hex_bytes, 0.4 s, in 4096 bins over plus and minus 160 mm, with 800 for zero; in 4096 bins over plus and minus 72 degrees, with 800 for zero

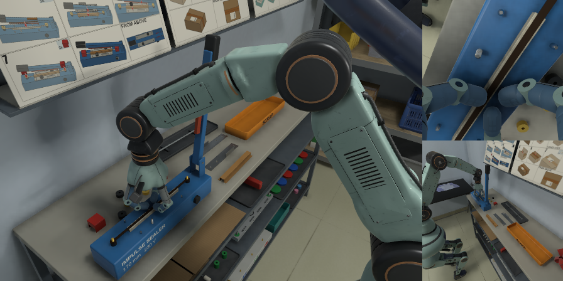R -137 578 552, 0 100 0, -81 0 59, 14, tips 0 -15 133, 13 8 133, -13 7 133. Base. Camera 1489, 1 57 82, 100 -1 0

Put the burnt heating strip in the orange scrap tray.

800800800800800800F8980083F7FF7BF7CE80282F7E07F8800800800
